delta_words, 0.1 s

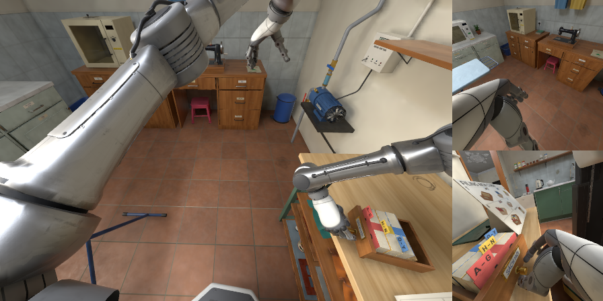R 421 584 212, 73 66 -19, -25 -1 -97, 17, tips 15 26 134, 21 72 135, 7 48 73, -11 46 64. L 158 168 651, 43 87 25, 82 -26 -51, 104, tips 9 10 133, 25 -112 135, 6 -113 135, -11 -113 131. Base. Camera 1389, 0 69 72, 100 0 0

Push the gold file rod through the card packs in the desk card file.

R right 0 open 7t500497500i496505500m499499506r500499505 L right 0t500500500m500500500 B500500500
